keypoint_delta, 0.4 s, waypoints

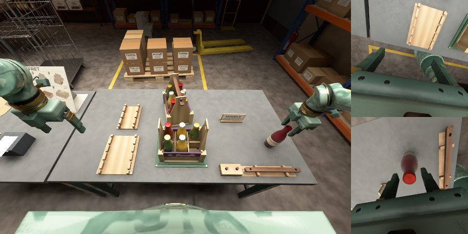R 531 528 349, 0 100 0, -1 0 -100, 52. L -381 384 251, 0 100 0, 100 0 0, 110. Base. Head 0 52. Camera 694, 0 78 62, 100 0 0

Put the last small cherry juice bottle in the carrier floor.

R500500500500500466501500535 L500500500 B500500500
